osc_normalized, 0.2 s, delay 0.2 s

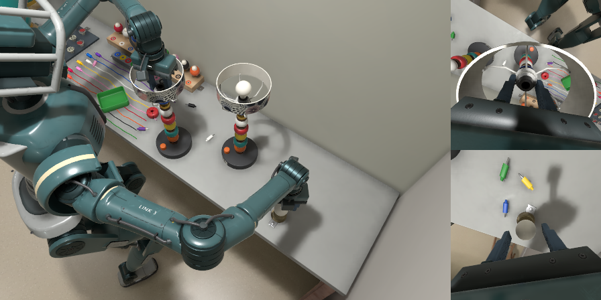R 502 -431 74, 0 0 -100, 85 -53 0, 64. L 341 -14 298, 1 0 -100, -59 80 0, 41. Base. Camera 159 -678 1026, 27 45 -85, 85 -52 -1

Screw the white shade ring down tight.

[0.000, 0.000, 0.000, 0.000, 0.000, 0.000, -0.16, 0.000, 0.000, 0.000, 0.009, 0.009, -0.296, 0.28, 0.000, 0.000, 0.000]
